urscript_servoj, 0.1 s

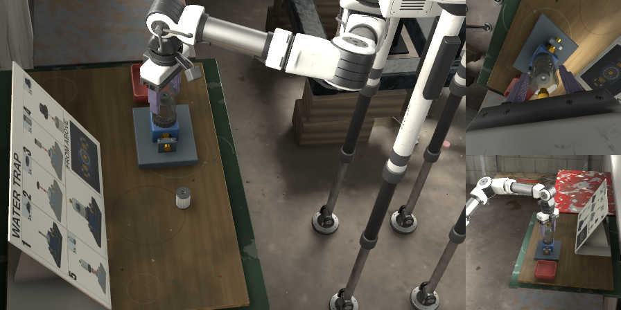R joints -73 115 85 91 65 94 -162, 716 210 146, 0 0 -100, 61 80 0, 61. Torso joints 593. Base. Camera 768 1371 1338, -12 -64 -76, -99 9 7
servoj([-1.2788, 2.0049, 1.4810, 1.5848, 1.1305, 1.6423, -2.8339])
rq_move(115)
set_torso([0.593])
set_base([0.000, 0.000, 0.0000])

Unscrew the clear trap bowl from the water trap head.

servoj([-1.2763, 1.9831, 1.4608, 1.5836, 1.1503, 1.6629, -2.6415])
set_base([0.000, 0.000, 0.0001])
